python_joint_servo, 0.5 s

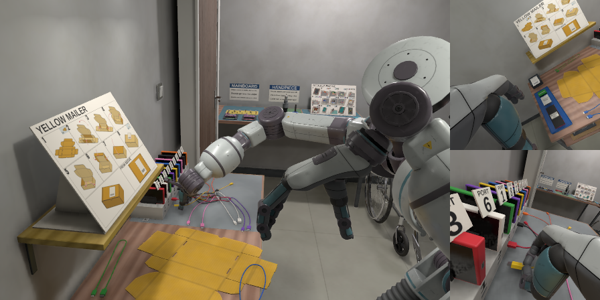R joints 117 39 -116 80 -125 87 -27, 863 -401 18, 30 -10 -95, -13 -99 6, 0, tips 24 51 135, 27 69 137, 9 54 87. L joints 25 83 51 130 92 -101 35, 458 449 479, 0 0 -100, -100 0 0, 119, tips 21 14 152, 30 -130 154, 6 -130 154. Torso joints 420. Base. Camera 566 998 825, 7 -94 -35, -100 -8 2
right.servo_j([2.035, 0.684, -2.017, 1.389, -2.177, 1.524, -0.464])
right.gripper.move(0.000)
right.move_thumb(0.024, 0.051, 0.135)
right.move_index(0.027, 0.069, 0.137)
right.move_middle(0.009, 0.054, 0.087)
left.servo_j([0.433, 1.441, 0.893, 2.274, 1.607, -1.770, 0.617])
left.gripper.move(0.119)
left.move_thumb(0.021, 0.014, 0.152)
left.move_index(0.030, -0.130, 0.154)
left.move_middle(0.006, -0.130, 0.154)
torso.move(0.420)
base.move(0.000, 0.000, 0.000)

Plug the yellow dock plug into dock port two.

right.servo_j([2.026, 0.759, -1.946, 1.411, -2.090, 1.416, -0.510])
right.move_thumb(0.024, 0.055, 0.133)
right.move_index(0.027, 0.067, 0.135)
right.move_middle(0.009, 0.054, 0.090)
left.servo_j([0.433, 1.441, 0.892, 2.274, 1.606, -1.770, 0.616])
